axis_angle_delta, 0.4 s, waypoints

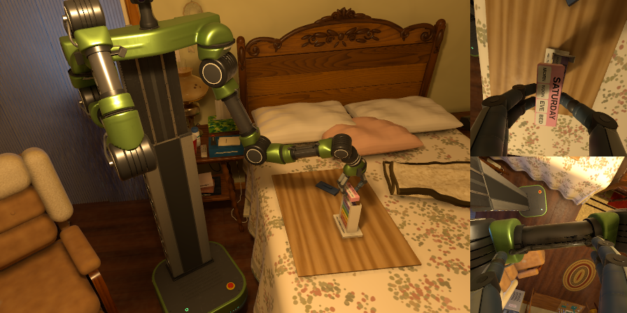R 259 -219 1535, 0 0 -100, 100 0 0, 126, tips 0 -75 146, 12 74 147, -12 74 147. L 491 581 979, -1 -2 -100, 37 93 -2, 30, tips 0 23 144, 12 -24 147, -12 -24 147. Base. Camera 1205 -311 1881, -74 38 -55, 49 87 -7

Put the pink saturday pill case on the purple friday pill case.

right position: 0.0 0.0 0.0; thumb: 0.0 0.0 0.0; index: 0.0 0.0 0.0; middle: 0.0 0.0 0.0
left position: -0.4 2.1 -1.4; rotation: 0.21 -0.07 -0.97 4.0; gripper: 1.5; thumb: 0.0 -2.3 -1.0; index: 0.0 2.0 -0.7; middle: 0.0 2.1 -0.7
base: 0.0 0.0 0.0
